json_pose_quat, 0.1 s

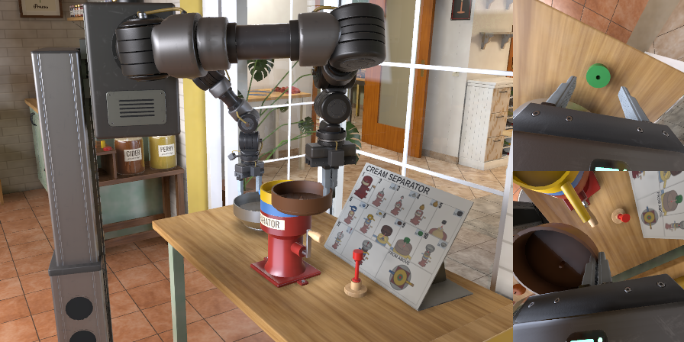R 481 -168 297, 1 0 -100, 100 -1 1, 2. L 459 550 65, 0 0 -100, 89 45 0, 78. Base. Camera 28 -1229 678, 24 93 -28, 97 -25 0
{"right": {"position": [0.481, -0.168, 0.297], "rotation": [0.002, 0.712, 0.702, 0.003], "gripper": 0.002}, "left": {"position": [0.459, 0.550, 0.065], "rotation": [0.000, -0.524, -0.852, 0.001], "gripper": 0.078}, "base": [0.000, 0.000, 0.000]}

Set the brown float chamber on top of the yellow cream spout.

{"right": {"position": [0.487, -0.115, 0.326], "rotation": [0.000, 0.765, 0.645, 0.002], "gripper": 0.000}, "left": {"position": [0.459, 0.551, 0.065]}}
